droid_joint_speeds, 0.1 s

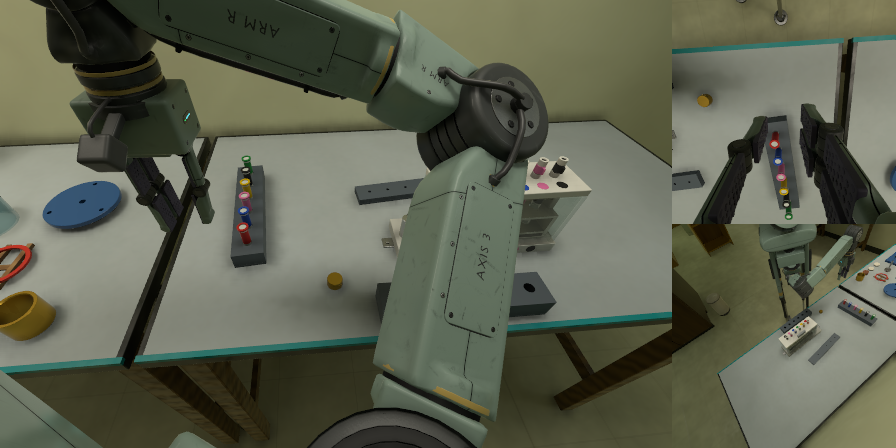R joints 0 112 -57 110 -56 110 -84, 398 325 219, 0 -1 -100, -46 89 0, 32. Torso joints 611. Base. Head 26 46. Camera 228 35 482, 62 30 -72, 44 -90 0

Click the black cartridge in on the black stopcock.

[-0.06, -0.11, -0.40, -0.41, -0.49, -0.06, -0.33, 0.73, 0.002, 0.000, 0.000, 0.00, 0.00, 0.00]
